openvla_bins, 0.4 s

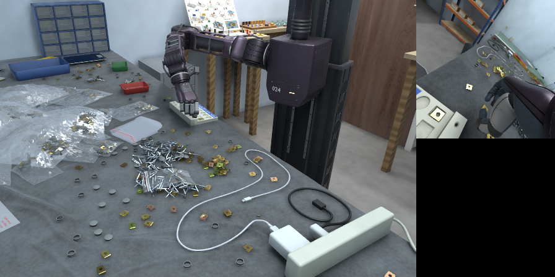R -57 -75 1170, 0 89 46, 45 41 -79, 9, tips 14 24 90, 15 54 92, 5 37 62, -8 34 55, -18 33 50. Base. Camera 512, 1 -89 -45

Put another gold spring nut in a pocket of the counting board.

116 144 109 128 128 129 28 128 128 128 128 128 128 128 128 128 128 128 128 128 128 128 128 128 128
